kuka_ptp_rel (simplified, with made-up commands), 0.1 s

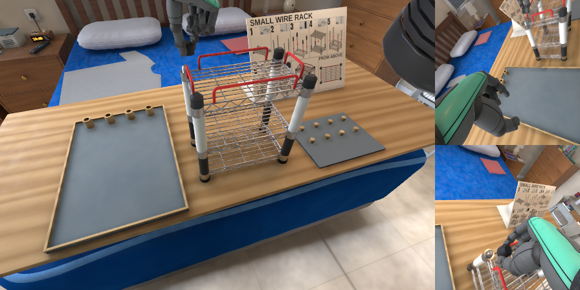R joints 117 -6 -89 60 70 -92 90, 587 116 504, 5 10 -99, 91 -41 0, 10, tips 16 29 125, 16 63 126, 7 44 65, -10 43 57, -21 41 52. L joints 12 67 41 108 95 -104 -10, 383 434 500, -5 -10 -99, -90 44 0, 27, tips 15 -18 124, 15 -76 125, 6 -44 74, -10 -40 66, -22 -39 60. Torso joints 228. Base. Head 6 39. Camera 147 9 677, 67 8 -74, 10 -100 -1

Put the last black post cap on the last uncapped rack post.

R: PTP_REL {A1 -0.58, A2 -1.60, A3 -0.58, A4 -1.73, A5 -0.50, A6 0.32, A7 -0.16}
R: GRIP(0.0)
L: PTP_REL {A1 -0.01, A2 0.01, A3 -0.05, A4 -0.11, A5 -0.01, A6 0.04, A7 -0.09}
L: GRIP(27.3)
